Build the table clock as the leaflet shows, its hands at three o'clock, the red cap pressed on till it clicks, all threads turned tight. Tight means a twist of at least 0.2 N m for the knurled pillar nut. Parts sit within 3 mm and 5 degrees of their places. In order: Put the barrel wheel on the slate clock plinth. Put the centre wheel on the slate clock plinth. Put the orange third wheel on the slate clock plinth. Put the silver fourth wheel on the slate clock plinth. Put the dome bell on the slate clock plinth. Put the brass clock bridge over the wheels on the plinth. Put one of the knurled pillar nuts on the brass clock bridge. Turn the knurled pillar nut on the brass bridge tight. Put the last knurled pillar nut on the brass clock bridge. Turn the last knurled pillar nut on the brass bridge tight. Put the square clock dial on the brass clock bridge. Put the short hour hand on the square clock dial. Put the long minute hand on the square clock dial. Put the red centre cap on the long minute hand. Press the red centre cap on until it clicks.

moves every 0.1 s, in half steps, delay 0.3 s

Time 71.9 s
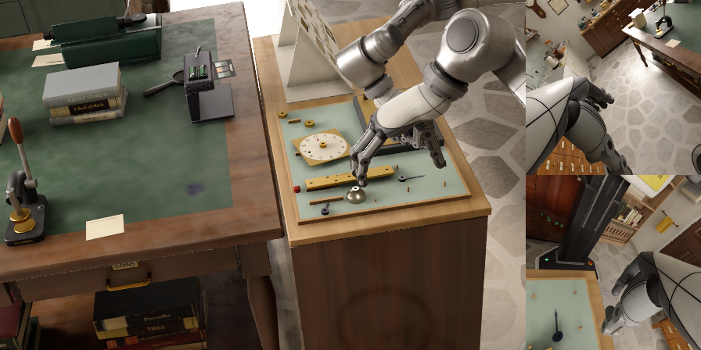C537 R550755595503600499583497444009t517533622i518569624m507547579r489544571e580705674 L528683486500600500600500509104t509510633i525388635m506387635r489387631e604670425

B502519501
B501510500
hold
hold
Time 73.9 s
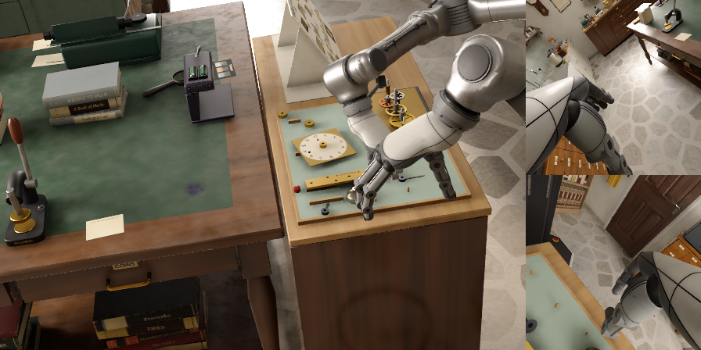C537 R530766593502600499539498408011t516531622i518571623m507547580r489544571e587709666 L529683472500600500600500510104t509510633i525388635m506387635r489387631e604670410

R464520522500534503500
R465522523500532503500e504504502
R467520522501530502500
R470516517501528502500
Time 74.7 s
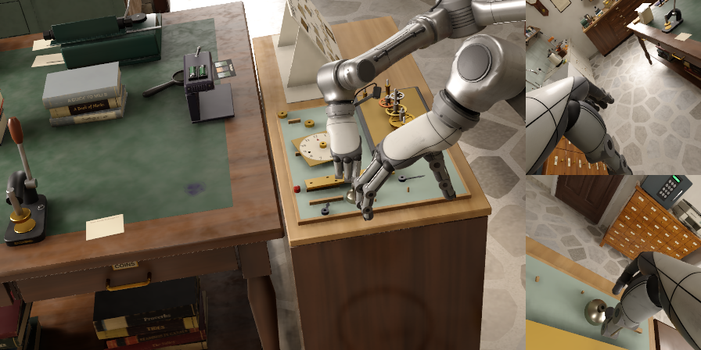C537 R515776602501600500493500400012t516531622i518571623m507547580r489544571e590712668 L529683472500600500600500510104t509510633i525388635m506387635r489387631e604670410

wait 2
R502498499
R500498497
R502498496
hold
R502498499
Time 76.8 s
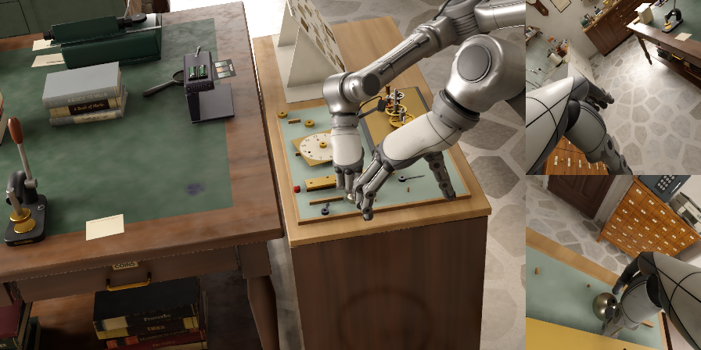C537 R517783602499600500491500400012t516531622i518571623m507547580r489544571e592716667 L529683472500600500600500510104t509510633i525388635m506387635r489387631e604670410

Rt501505500i501496500
Rt501505500i501496500
Rt500502500i500496500
Rt500499500i500496500
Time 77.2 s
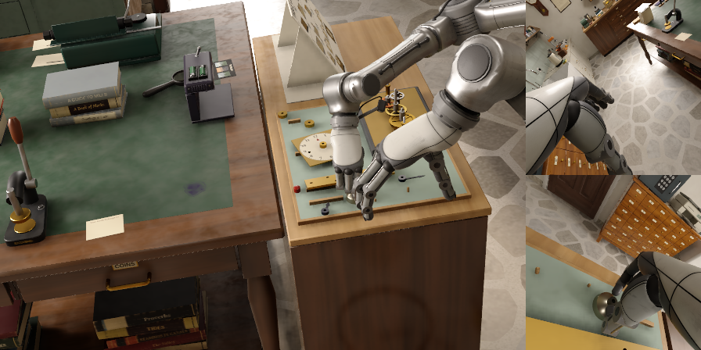C537 R516783602499600500491500400006t517535622i518568623m507547580r489544571e592716667 L529683472500600500600500510104t509510633i525388635m506387635r489387631e604670410

Rt500502499i500499499
Rt501506498i501496498m500500498r500500498
Rt501509497i501494497m500500496r500500497
Rt501509497r500500497
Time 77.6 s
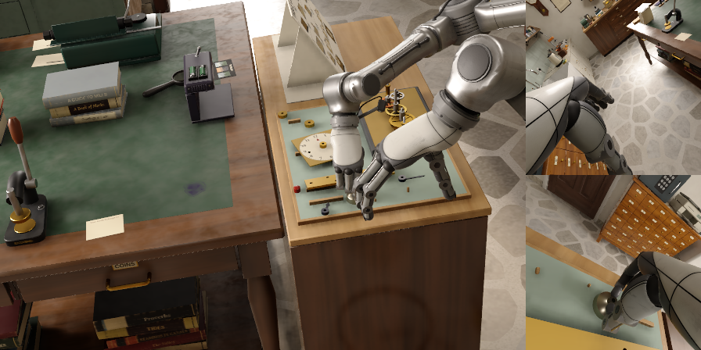C537 R517783602499600500491500400003t517537622i519565624m507547580r489544571e592716667 L529683472500600500600500510104t509510633i525388635m506387635r489387631e604670410

Rt501508498i501493497m500500497r500500497
Rt500507498m500500497r500500497
Rt500507498m500500497r500500497
Rt500507498m500500497r500501497
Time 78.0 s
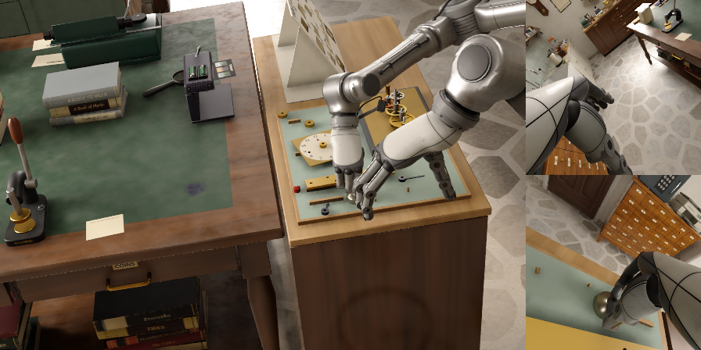C537 R517783602499600500492500400000t518540622i519565623m507547576r489544568e592716667 L529683472500600500600500510104t509510633i525388635m506387635r489387631e604670410

R502496499t500507498m500500497r500501497
R502486499
R504474505500502500500t500507497m500500497r500501497
R509464528500508500500
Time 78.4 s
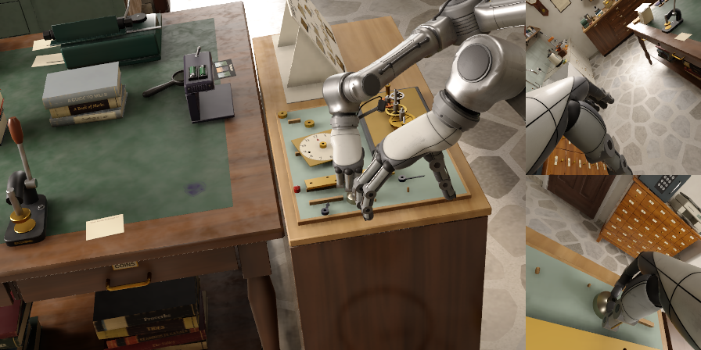C537 R516783602499600500491500400000t518540622i519565623m507547572r489545564e592716667 L529683472500600500600500510104t509510633i525388635m506387635r489387631e604670410

R513460555499516498500
R515466581497522500500t500507498m500501498r500501499
R518474599498526501500t500507498
R520480605498528501500t500507498m500501499e555464551
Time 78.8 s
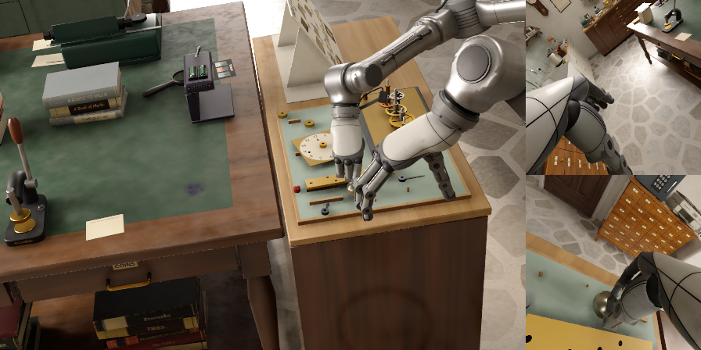C537 R518777608500600500485500401000t518540622i519565623m507547570r489546561e595711673 L528683472500600500600500510104t509510633i525388635m506387635r489387631e604670410

R520484605498528501500t500507497m500501499e553462545
R519484606500528500500t500507497
R520484605499526498500t500507497
R520484605498526501500t500507498
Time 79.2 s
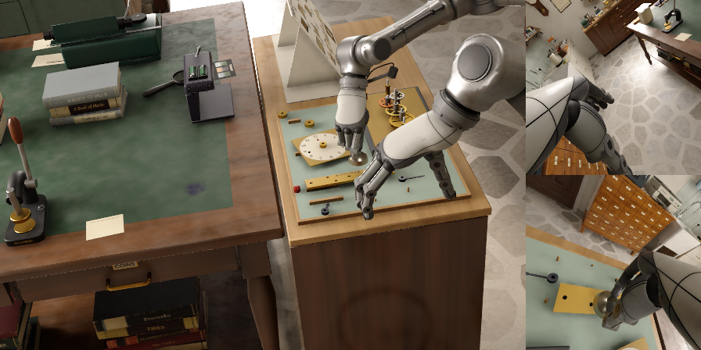C537 R522772631499600499465498406001t518540622i519565623m507548568r489546560e609703685 L529683472500600500600500510104t509510633i525388635m506387635r489387631e604670410

R520482605498528501500t500507498
R521482606500528500500t500507498
R520484605500526500500t500507497e535466517
R520484605500526500500t500507497e532468513
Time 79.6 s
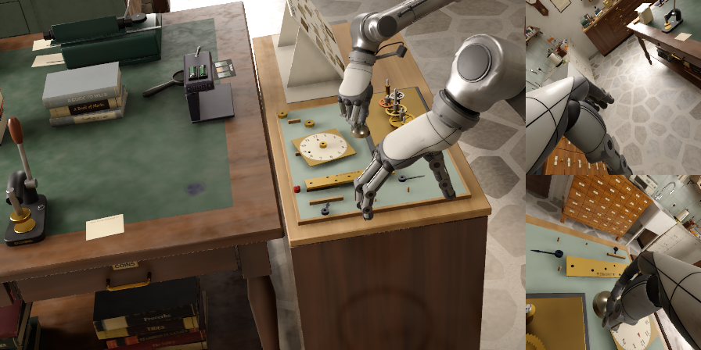C537 R525769655498600498446497416001t518540622i519565623m507549567r489546560e621695692 L529683472500600500600500510104t509510633i525388635m506387635r489387631e604670410

R519482603500528500500t500507497e528470511
R522484603500528500500t500507498e524474509
R521488599501526502500t499506498
R516500583501522502500t499507498
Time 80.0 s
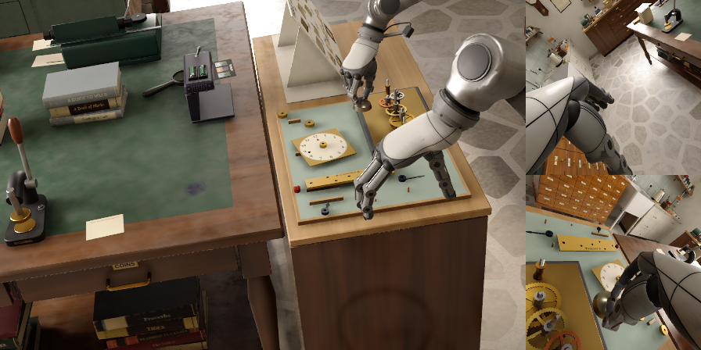C537 R529766678497600497430496429001t518540622i519565623m507549567r489546560e629688696 L529683472500600500600500510104t509510633i525388635m506387635r489387631e604670410

R513512558500516500500t499507498
R509508528500508500500t499507498
Rt499507497
R500496497t499507497
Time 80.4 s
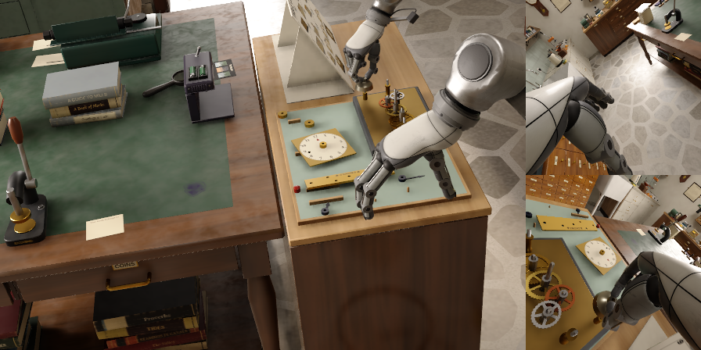C537 R533766697496600497419495442001t518540622i519565623m507549567r489546560e633686697 L529683472500600500600500510104t509510633i525388635m506387635r489387631e604670410

Rt499507497
R503498498t499507497
R503504498503500500500t499507498
R502510499t499507498
